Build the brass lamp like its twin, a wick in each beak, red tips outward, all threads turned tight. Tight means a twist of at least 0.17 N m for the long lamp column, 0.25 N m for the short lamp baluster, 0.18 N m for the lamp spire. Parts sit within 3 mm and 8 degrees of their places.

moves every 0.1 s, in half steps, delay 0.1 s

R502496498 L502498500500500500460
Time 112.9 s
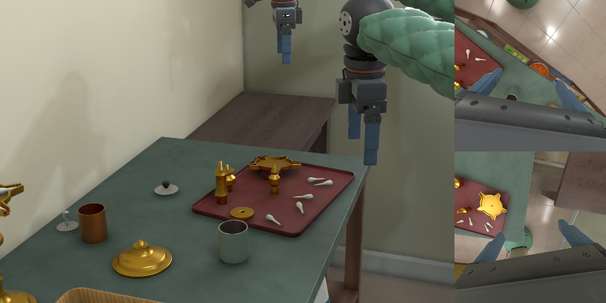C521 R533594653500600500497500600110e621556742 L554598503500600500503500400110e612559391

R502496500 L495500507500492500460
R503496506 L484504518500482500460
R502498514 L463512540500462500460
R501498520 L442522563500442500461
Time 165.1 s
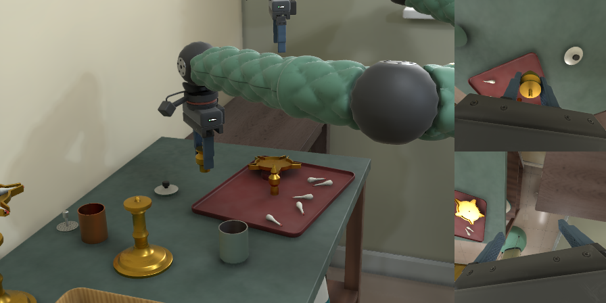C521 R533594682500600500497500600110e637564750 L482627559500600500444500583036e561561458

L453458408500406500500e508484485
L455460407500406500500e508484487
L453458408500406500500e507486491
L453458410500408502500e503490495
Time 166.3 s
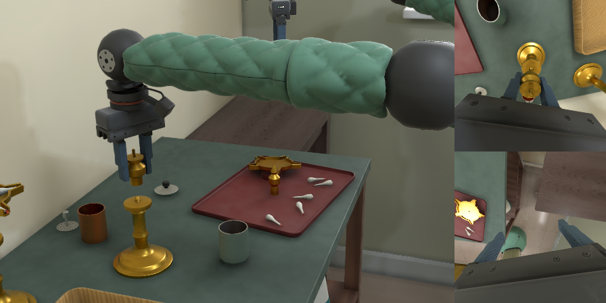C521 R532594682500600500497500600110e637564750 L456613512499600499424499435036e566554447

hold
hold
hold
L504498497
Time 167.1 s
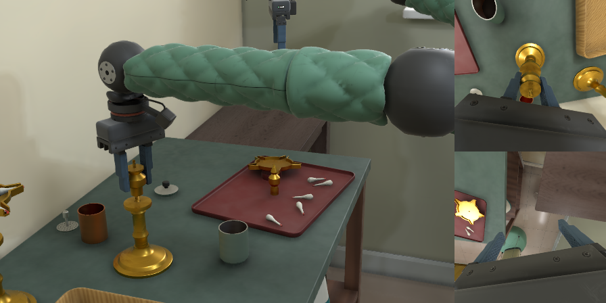C521 R533594682500600500497500600110e637564750 L456617512500600499425499434036e566555447

L504506497
L504506497
L504506499
L504506499
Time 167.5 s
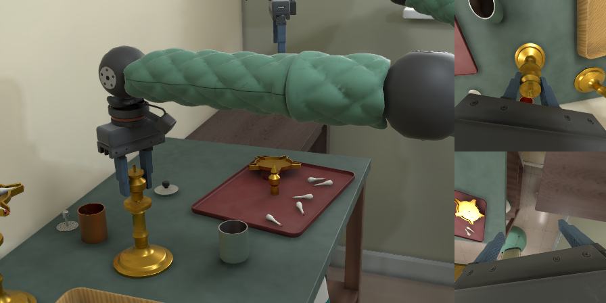C521 R533594682500600500497500600110e637564750 L456619512500600499425499434036e566556446

L504506499
L504496499
hold
hold
hold
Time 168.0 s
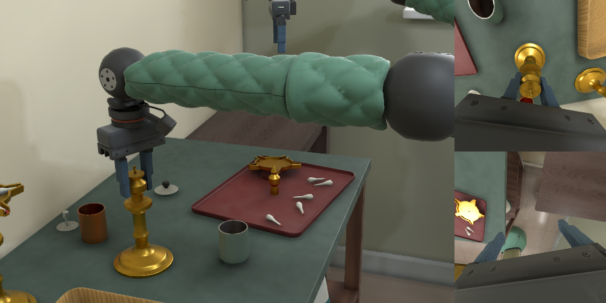C521 R533594682500600500497500600110e637564750 L456619512500600499425499434036e566556446

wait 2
L504496499500546500500
L504496499500592500500
L504496497500614500500
L504496497500618500500
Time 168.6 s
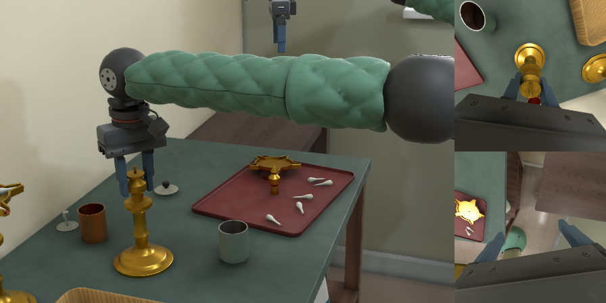C521 R533594682500600500497500600110e637564750 L456619512499600500402499479036e566558446

L504498497500618502500
L504498499500618502500
L502498498500616500500
L502498498500618500500e489518520
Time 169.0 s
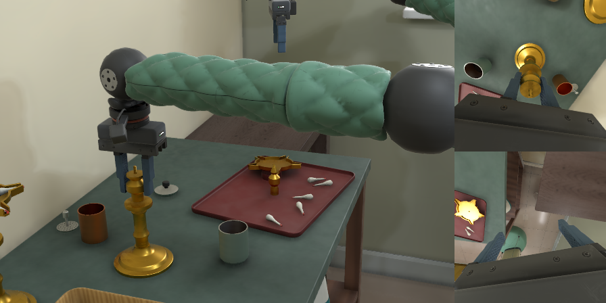C521 R533594683500600500497500600110e637564750 L456619512499600500413499550036e566561445

L502498498500618502500
L504498497500616502500
L504498497500616500500
L504498497500618500500
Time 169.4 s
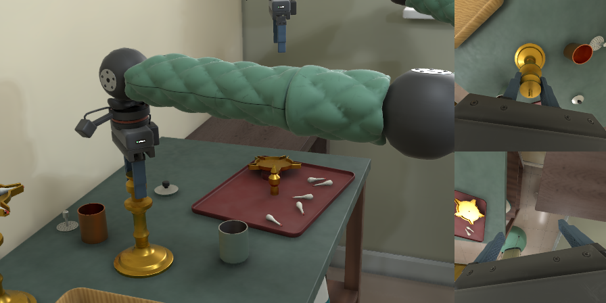C521 R533594683500600500497500600110e637564750 L456619512500600500489500599036e566562445

L502498498500618500500
L502498498500618500500e489514522
L502498498500616500500
L504498497500616500500
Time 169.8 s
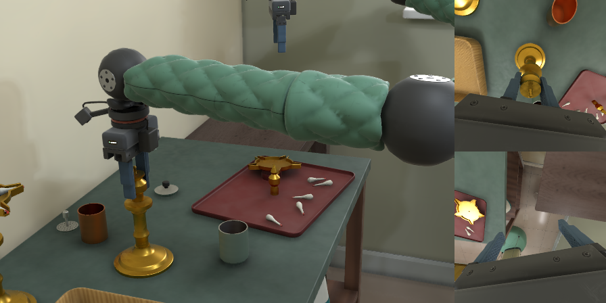C521 R533594682500600500497500600110e637564750 L456619512500600500566500575036e565564445

L504498497500618500500
L502498498500618500500
L502498498500616500500e489512522
L502498498500618500500
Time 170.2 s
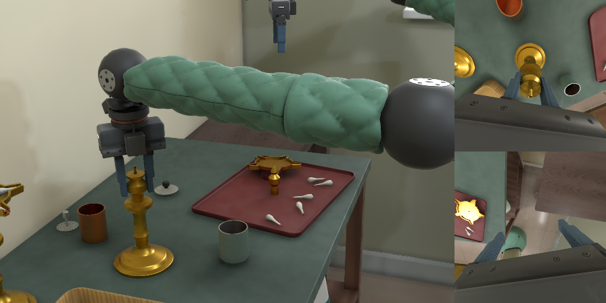C521 R533594682500600500497500600110e637564750 L456619512501600500599499512036e565565445

L502498498500616500500
L502498498500616500500
L502498498500616500500
L502498498500618500500
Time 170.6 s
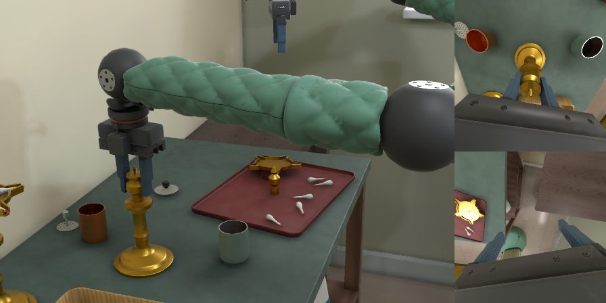C521 R533594682500600500497500600110e637564750 L456619512501600499575499434036e565567445

L502498498500616500500e491510520
L502498498500618500500
L502498498500616500500
L502498498500610500500
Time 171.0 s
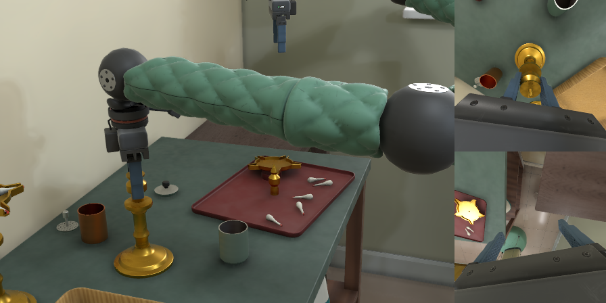C521 R533594682500600500497500600110e637564750 L456619512500600499492499400036e565567445

L502498498500570500500
L502498498500528500500
hold
hold
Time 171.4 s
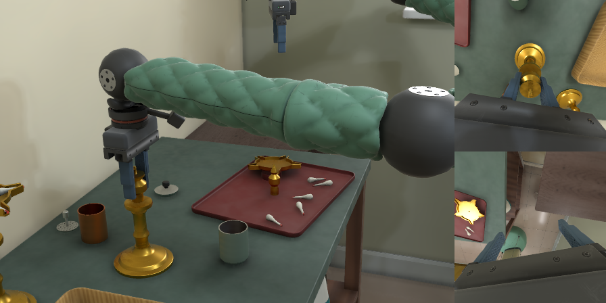C521 R533594682500600500497500600110e637564750 L456619512500600499461499408036e565568445

L504496497500500500500
hold
hold
hold
L504496497500500500500
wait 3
L504496497500498500510
L502498498500486500507
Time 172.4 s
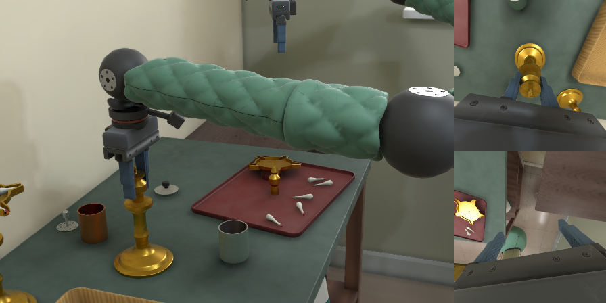C521 R533594682500600500497500600110e637564750 L456619512500600499461499408042e565568445

L502500498500470500500
L502500500500436500500
L502498500500404502500
L502496500500388502500
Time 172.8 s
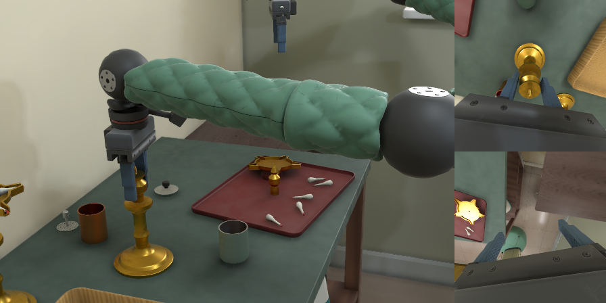C521 R533594682500600500497500600110e637564750 L456619512500600499502499400043e565568445

L504496497502384502500
L504498497502384500500
L502498498502384500500
L502498498500382500500e491500521
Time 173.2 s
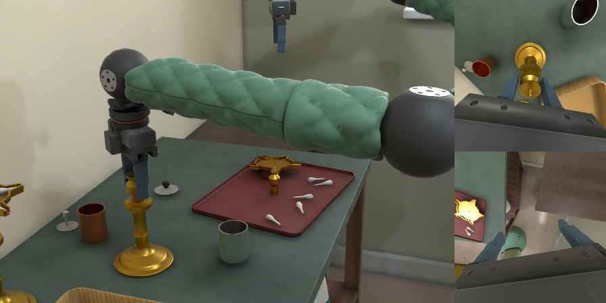C521 R533594682500600500497500600110e637564750 L456619512500600500576500435043e565568445

L504496497500386500500
L504496499500384502500
L502498500500382502500
L502496498500384500500
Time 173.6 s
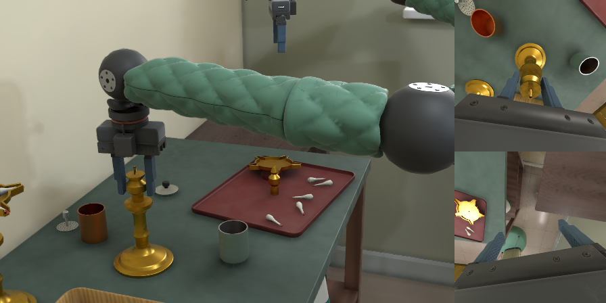C521 R533594682500600500497500600110e637564750 L456620512500600499599501511043e565566445

L502496498502382500500
L504498497502384502500e490498518
L504498497500384502500
L504494497500384500500
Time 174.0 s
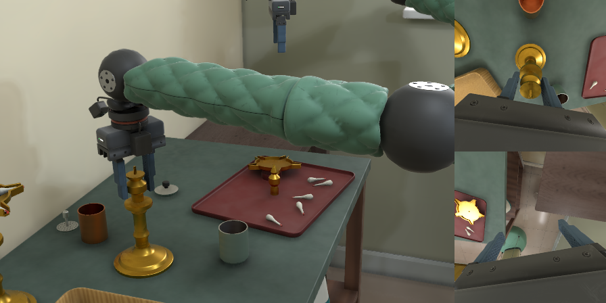C521 R533594682500600500497500600110e637564750 L456620511500600500567500574043e565565445

L502496500500382500500
L502498498500384500500
L502498498500384500500
L504496497502384500500
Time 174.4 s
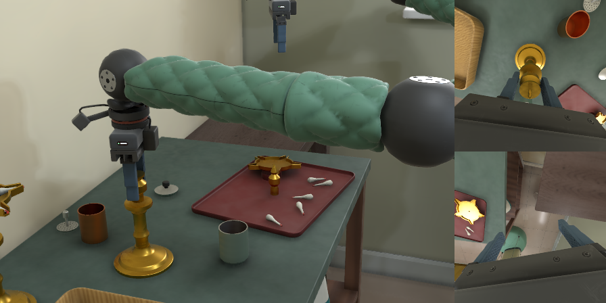C521 R533594683500600500497500600110e637564750 L456619512500600499489501599043e565564445

L504496499502384502500
L504498497500384500500
L502498498500382500500e489496524
L502498500500382500500
